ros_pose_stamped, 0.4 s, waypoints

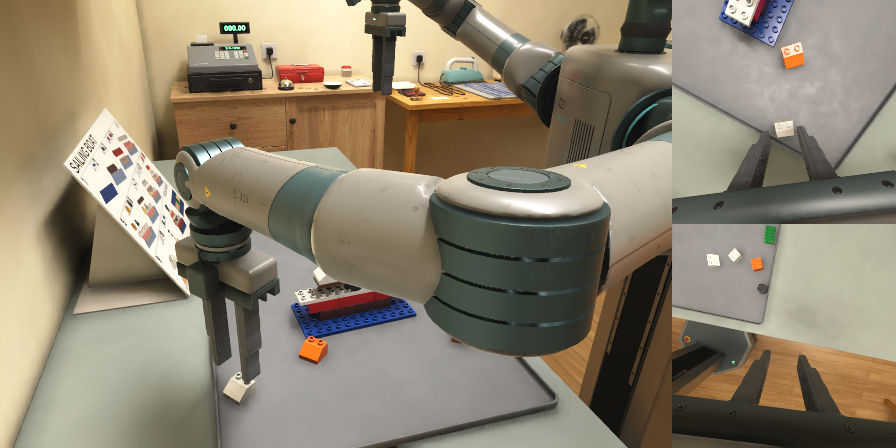R 421 -398 1092, 0 0 -100, 35 -94 0, 43. L 637 301 859, 0 0 -100, -83 56 0, 43. Camera 487 804 1295, 3 -91 -42, -100 -4 0
right_pose: {position: {x: 0.4210, y: -0.3980, z: 1.0921}, orientation: {x: -0.984, y: -0.178, z: -0.002, w: 0.001}}
right_gripper: {position: 0.0427}
left_pose: {position: {x: 0.6367, y: 0.3006, z: 0.8595}, orientation: {x: -0.469, y: 0.883, z: 0.000, w: 0.000}}
left_gripper: {position: 0.0427}

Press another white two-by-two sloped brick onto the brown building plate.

right_pose: {position: {x: 0.4209, y: -0.3979, z: 1.0922}, orientation: {x: -0.984, y: -0.178, z: -0.002, w: 0.000}}
left_pose: {position: {x: 0.6356, y: 0.3000, z: 0.8395}, orientation: {x: -0.468, y: 0.883, z: 0.000, w: 0.000}}
left_gripper: {position: 0.0380}
